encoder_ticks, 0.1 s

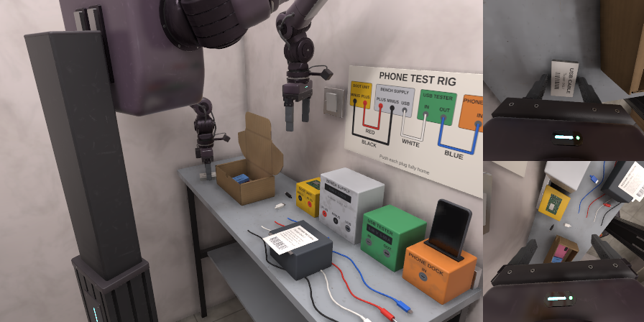R joints 117 30 -127 106 -62 16 -118, 468 -143 296, 0 0 -100, -98 -18 0, 110. L joints 70 41 -116 72 -47 -4 -95, 473 295 19, 0 0 -100, -63 -78 0, 63. Torso joints 939. Base. Camera -369 -681 546, 69 64 -35, 67 -74 -5
3379,2392,607,3258,1341,2230,710,110,2839,2515,725,2869,1508,2007,964,63,939,0,0,2048

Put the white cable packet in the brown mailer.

3379,2391,606,3258,1341,2231,710,110,2841,2514,724,2871,1505,2003,966,35,939,0,0,2048
